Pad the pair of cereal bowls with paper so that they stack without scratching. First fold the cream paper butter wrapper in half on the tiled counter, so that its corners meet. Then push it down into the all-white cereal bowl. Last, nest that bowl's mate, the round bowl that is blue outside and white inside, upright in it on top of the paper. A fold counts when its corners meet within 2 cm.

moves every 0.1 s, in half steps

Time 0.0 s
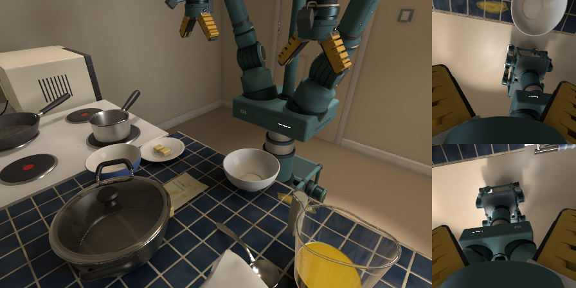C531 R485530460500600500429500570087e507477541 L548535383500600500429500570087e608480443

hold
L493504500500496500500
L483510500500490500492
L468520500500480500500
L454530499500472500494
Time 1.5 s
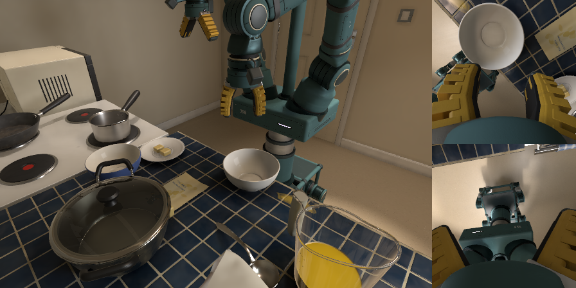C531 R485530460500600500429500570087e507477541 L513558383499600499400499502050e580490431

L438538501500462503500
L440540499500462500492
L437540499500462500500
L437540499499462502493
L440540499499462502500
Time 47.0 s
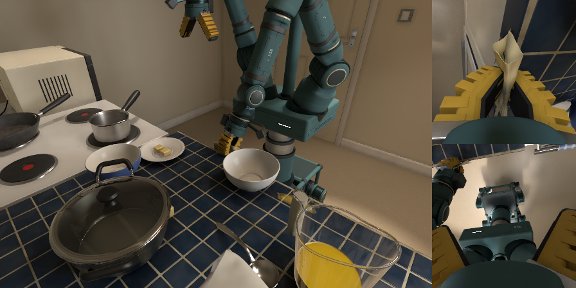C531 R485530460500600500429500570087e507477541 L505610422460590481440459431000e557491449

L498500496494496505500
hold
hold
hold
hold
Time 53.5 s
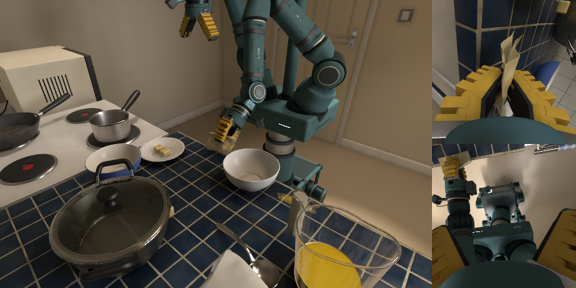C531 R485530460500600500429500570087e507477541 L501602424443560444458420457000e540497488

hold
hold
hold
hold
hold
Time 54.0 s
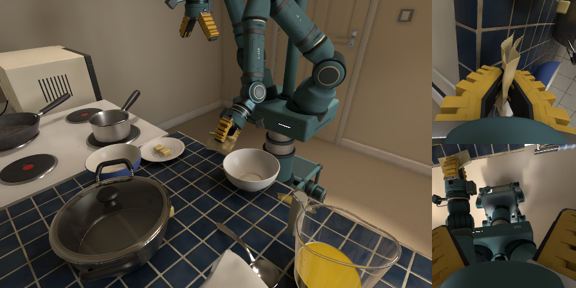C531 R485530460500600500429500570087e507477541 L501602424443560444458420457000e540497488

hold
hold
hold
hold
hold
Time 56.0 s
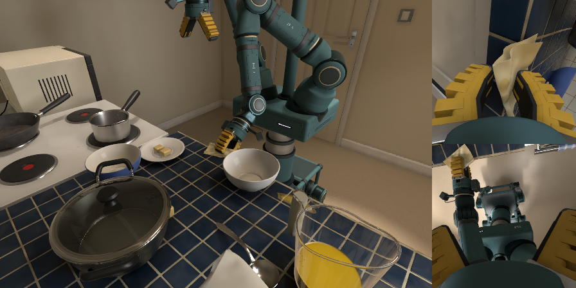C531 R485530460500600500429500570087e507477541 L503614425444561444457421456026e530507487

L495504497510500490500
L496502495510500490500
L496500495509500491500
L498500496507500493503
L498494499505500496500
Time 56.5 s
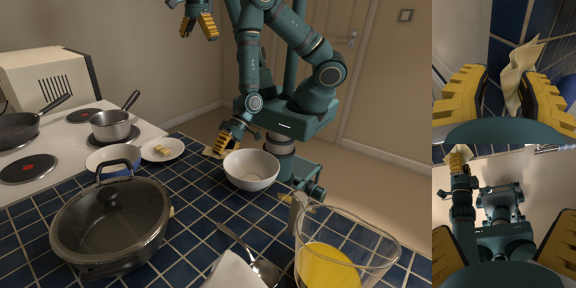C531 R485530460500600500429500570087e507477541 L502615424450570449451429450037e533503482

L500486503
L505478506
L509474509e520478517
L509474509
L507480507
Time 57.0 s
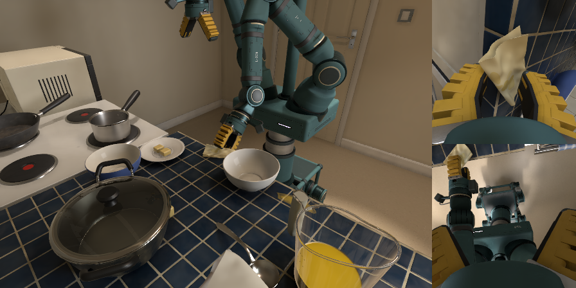C531 R485530460500600500429500570087e507477541 L503609426450570450451429450037e538498484

L505488503
L502496501
hold
hold
L499502502500486500500
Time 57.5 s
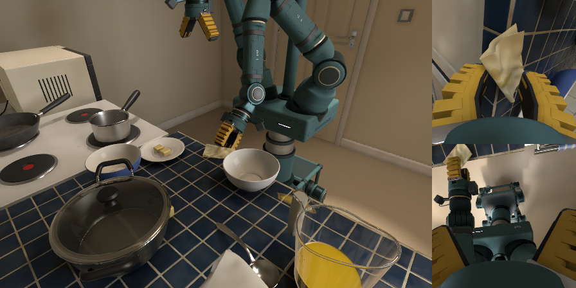C531 R485530460500600500429500570087e507477541 L504608426451570449451429449037e540497485

L496504502500470500500
L494506501498462499500
L496508499498460499500
L496512499500462500500
L494516501500462500500
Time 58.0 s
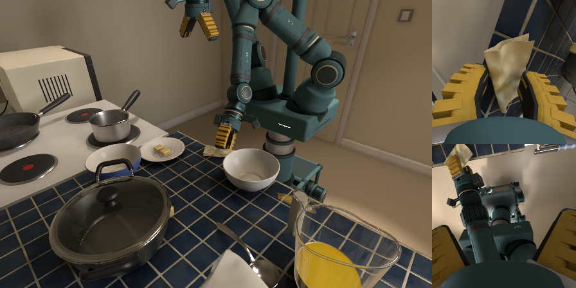C531 R485530460500600500429500570087e507477541 L502610426470571436471429436037e534505502

L494518501500464500500
L494520501500468500500
L496520499500480500500
L498518499500494500500
L504512498500514500500
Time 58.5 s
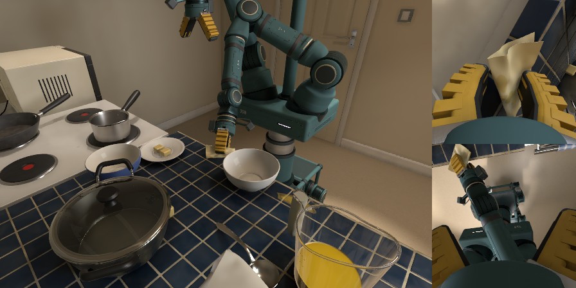C531 R485530460500600500429500570087e507477541 L501615426482571432482429431037e529519515

L507506497498530499496
L508502496500538500500e508444415
L506500495501540498500
L503500495503540500500
L503500495502540501494
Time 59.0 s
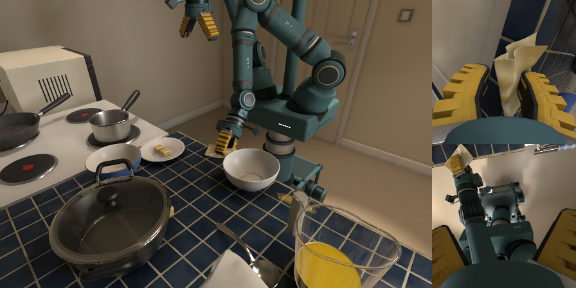C531 R485530460500600500429500570087e507477541 L503615425463570439463429440035e532507495

L505500493500540500500
L503502495501538498489
L499500494503526500500
L499502494503512500487
L496500495
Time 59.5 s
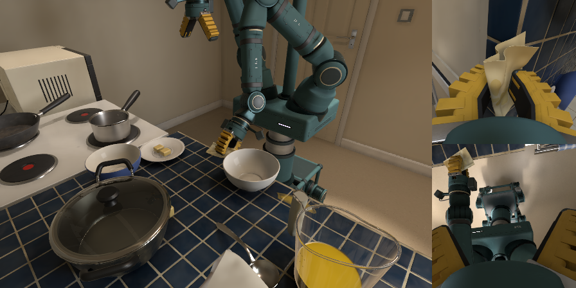C531 R485530460500600500429500570087e507477541 L503613423448570451450428452014e535501479

L498502496502502497493
L498502496501502498493
L501504498
L503502500
hold
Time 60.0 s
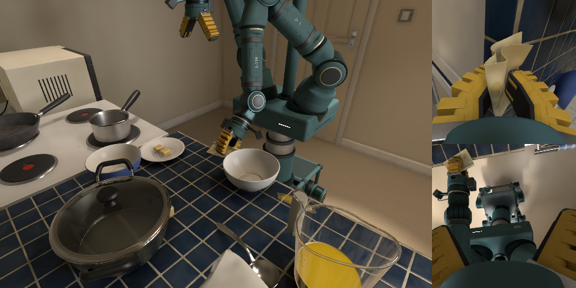C531 R485530460500600500429500570087e507477541 L503613423448570451449429452006e536500479

L503500502501500498490
L505498503
hold
hold
hold
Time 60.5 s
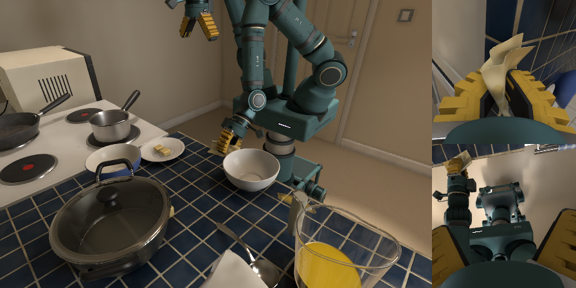C531 R485530460500600500429500570087e507477541 L503612424448570452449429452000e537500479

hold
L498486499500496500500e508492516
L497468498501494498500e522478521
L495448497502494497500
L493434493503496495500
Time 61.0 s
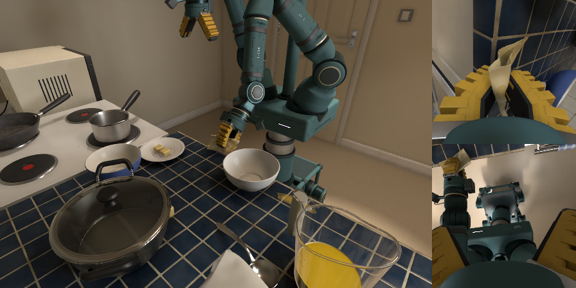C531 R485530460500600500429500570087e507477541 L503604423451572451449430449000e542495482

L491420489507498493500
L491408481510500490500
L505416462511500488500
L519436442511500488500
L533466423511500491500
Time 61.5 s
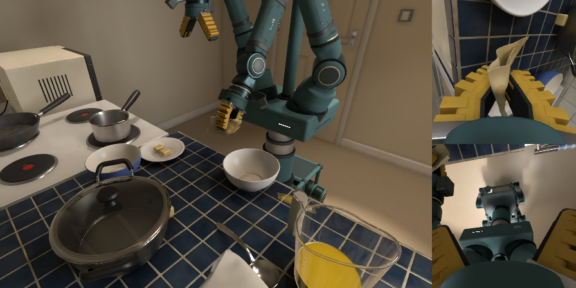C531 R485530460500600500429500570087e507477541 L504584414458580457443440443000e562481474

L541490414510500493500
L546502410509500491500
L546504410507500493500
L547504413507500493500
L542504420507500493500
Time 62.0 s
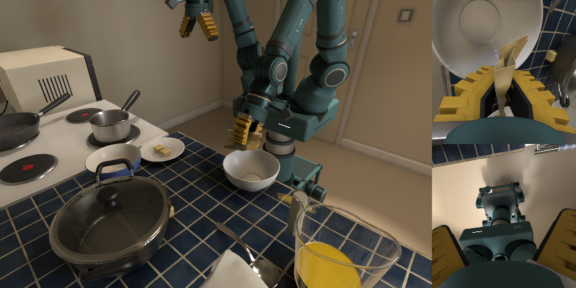C531 R485530460500600500429500570087e507477541 L516584390464586464440449439000e575481451

L533504435505500493500
L524502456502500497500
L512500479
hold
hold
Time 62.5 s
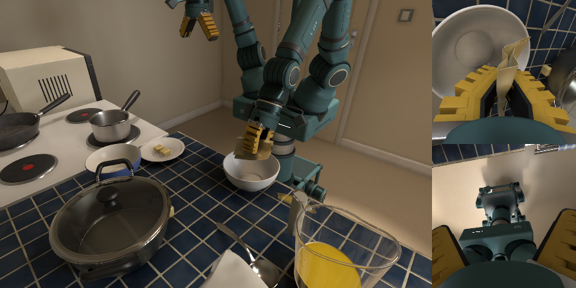C531 R485530460500600500429500570087e507477541 L520585382465587465439451438000e580483443

hold
hold
hold
hold
hold
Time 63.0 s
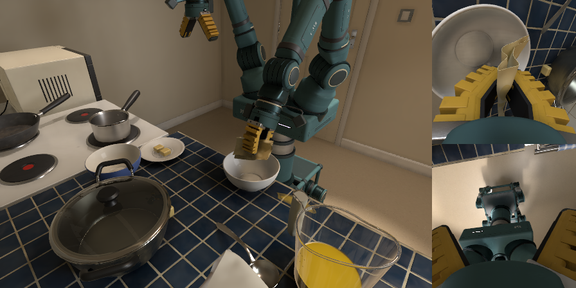C531 R485530460500600500429500570087e507477541 L520585382466587465439451438000e579483443

hold
hold
hold
hold
hold
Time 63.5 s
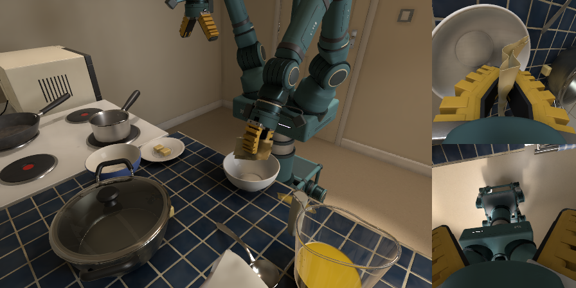C531 R485530460500600500429500570087e507477541 L520585382466587465439451438000e579483443

hold
hold
hold
hold
hold
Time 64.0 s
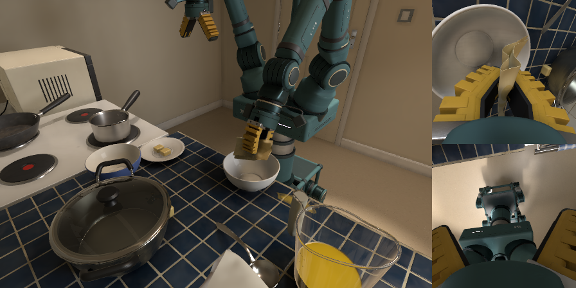C531 R485530460500600500429500570087e507477541 L520585382466587465439451438000e579483443

hold
hold
hold
hold
hold
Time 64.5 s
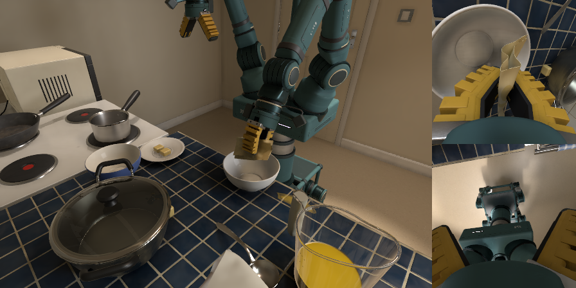C531 R485530460500600500429500570087e507477541 L520585382466587465439451438000e579483443

hold
hold
hold
hold
hold
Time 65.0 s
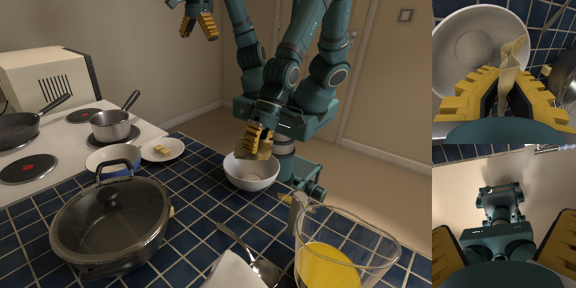C531 R485530460500600500429500570087e507477541 L520585382466587465439451438000e579483443

hold
hold
hold
hold
hold
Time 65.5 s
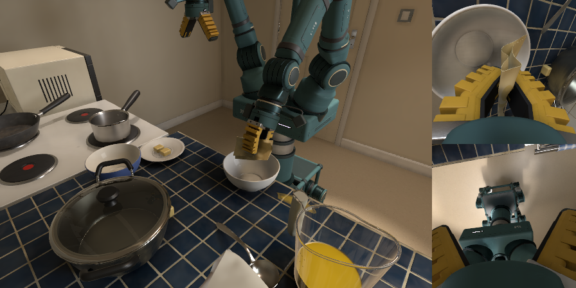C531 R485530460500600500429500570087e507477541 L520585382466587465439451438000e579483443

hold
hold
hold
hold
hold
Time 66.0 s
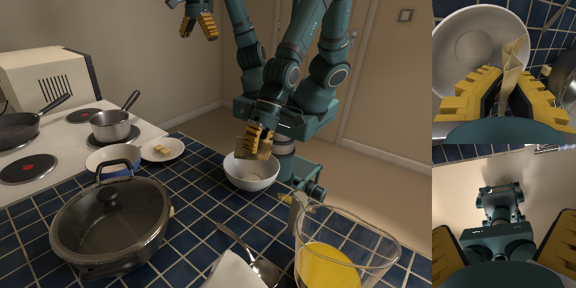C531 R485530460500600500429500570087e507477541 L520585382466587465439451438000e579483443

hold
hold
hold
hold
hold
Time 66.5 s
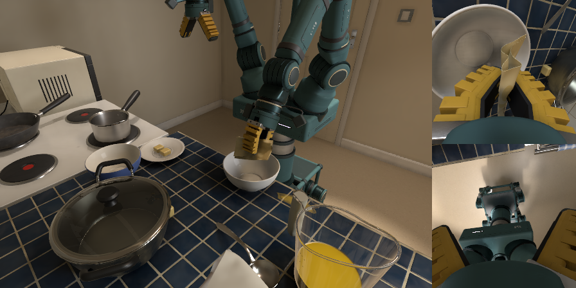C531 R485530460500600500429500570087e507477541 L520585382466587465439451438000e579483443

hold
hold
hold
hold
hold
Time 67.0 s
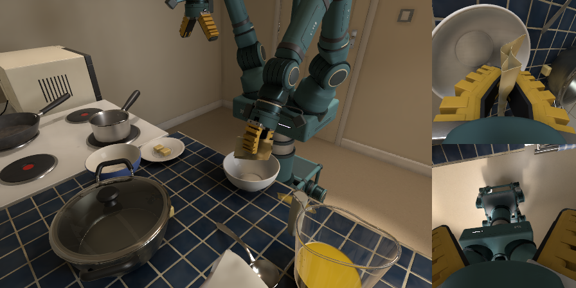C531 R485530460500600500429500570087e507477541 L520585382466587465439451438000e579483443

hold
hold
hold
hold
hold
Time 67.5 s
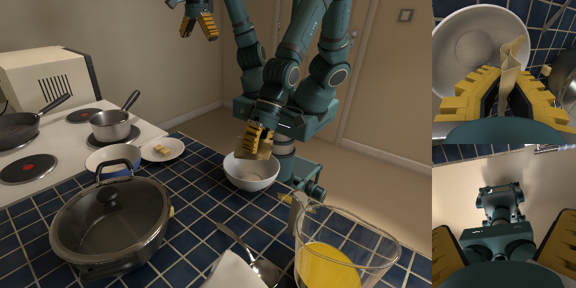C531 R485530460500600500429500570087e507477541 L520585382466587465439451438000e579483443

hold
hold
hold
hold
hold
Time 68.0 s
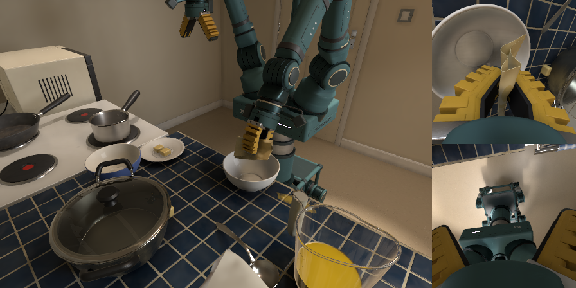C531 R485530460500600500429500570087e507477541 L520585382466587465439451438000e579483443

hold
hold
hold
hold
hold
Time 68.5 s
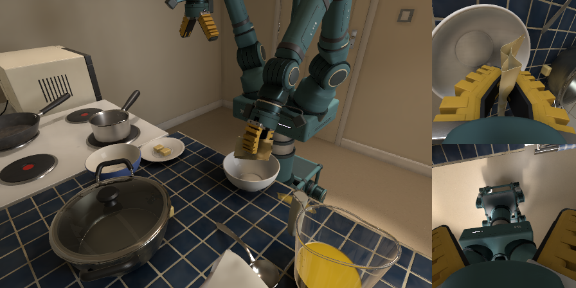C531 R485530460500600500429500570087e507477541 L520585382466587465439451438000e579483443

hold
hold
hold
hold
hold
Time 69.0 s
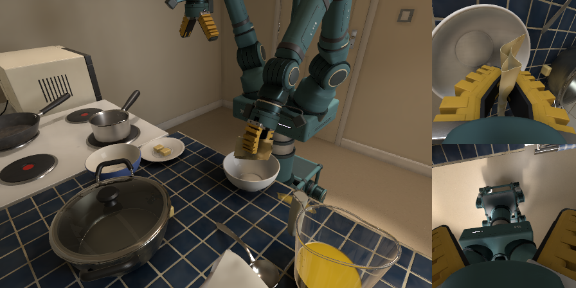C531 R485530460500600500429500570087e507477541 L520585382466587465439451438000e579483443

hold
hold
hold
hold
hold
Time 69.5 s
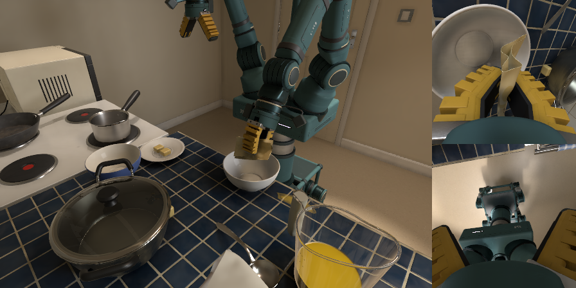C531 R485530460500600500429500570087e507477541 L520585382466587465439451438000e579483443

hold
hold
hold
hold
hold
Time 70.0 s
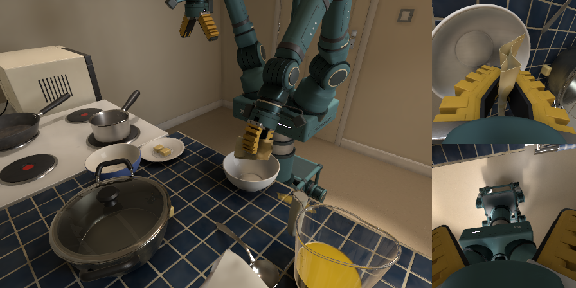C531 R485530460500600500429500570087e507477541 L520585382466587465439451438000e579483443

hold
hold
hold
hold
hold
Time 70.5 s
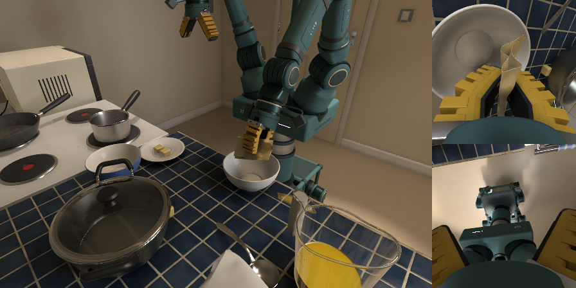C531 R485530460500600500429500570087e507477541 L520585382466587465439451438000e579483443

hold
hold
hold
hold
hold
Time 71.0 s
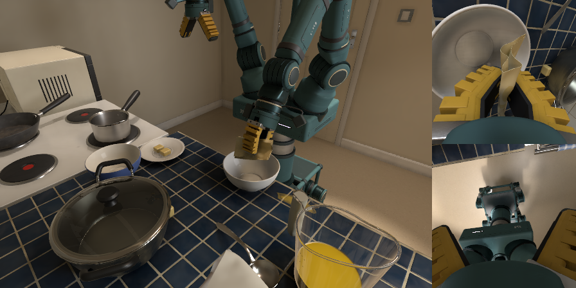C531 R485530460500600500429500570087e507477541 L520585382466587465439451438000e579483443

hold
L495518497
L493536493
L488552489
L488556489501500498500
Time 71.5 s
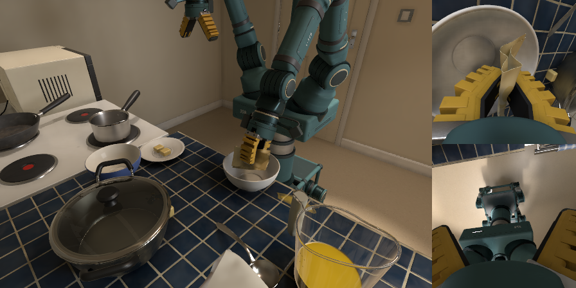C531 R485530460500600500429500570087e507477541 L518593381466587465438451438000e575487439

L495548497504500498500
L503538502506500495500
L507530505509500491500
L507524507511500488500e494514484
L505524506516500484500e497516480
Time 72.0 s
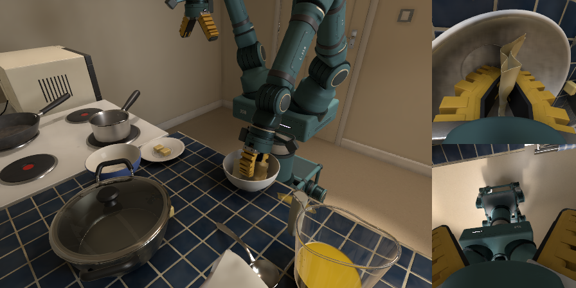C531 R485530460500600500429500570087e507477541 L519602382473592472435461435000e571492434

L505524503520500482500
L502518501516500484500
L500512500511500488500
L499506502506500495500
hold
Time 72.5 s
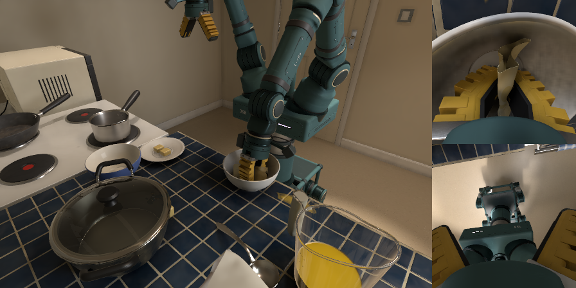C531 R485530460500600500429500570087e507477541 L519606382483597482432475431000e568496430

hold
hold
R492508494498506499500 L503500502509500491514
R483516486496514499494 L507500505517500483518
R471526475491522499500 L507502505518500481500
